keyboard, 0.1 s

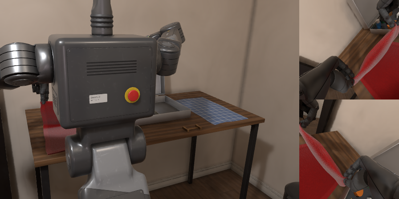R -250 402 1313, 1 100 -1, -67 1 74, 0, tips 16 31 124, 23 47 124, 6 46 125, -10 43 56, -22 42 51. L -478 404 1203, 0 100 0, 14 0 -99, 0, tips 15 -32 124, 23 -47 124, 4 -46 125, -10 -43 56, -22 -42 51. Base. Camera 560, 1 30 95, 100 -4 0

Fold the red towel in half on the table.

R> d8 f7 s18 L> d8 f7 s18
